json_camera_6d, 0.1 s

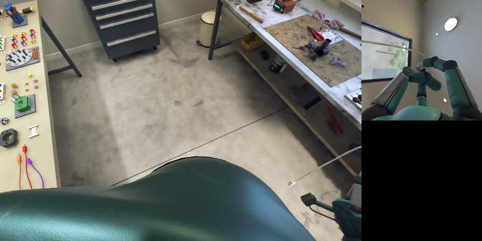R 390 85 338, 27 -96 -2, -15 -2 -99, 20, tips 0 29 106, 9 5 147, -13 8 151. Base. Head 18 61. Camera 1634, 0 -49 -87
{"arm": {"position": [0.390, 0.085, 0.338], "rotation": [-0.952, -0.267, 0.150, -0.150, -0.020, -0.989], "gripper": 0.020, "thumb": [0.000, 0.029, 0.106], "index": [0.009, 0.005, 0.147], "middle": [-0.013, 0.008, 0.151]}, "base": [0.000, 0.000, 0.000], "head": [0.321, 1.057]}

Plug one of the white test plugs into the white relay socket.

{"arm": {"position": [0.390, 0.084, 0.339], "rotation": [-0.952, -0.267, 0.150, -0.150, -0.019, -0.988], "gripper": 0.005, "thumb": [0.000, 0.029, 0.106], "index": [-0.007, -0.004, 0.135], "middle": [0.005, -0.003, 0.138]}, "base": [0.012, 0.000, 0.055], "head": [0.319, 1.056]}
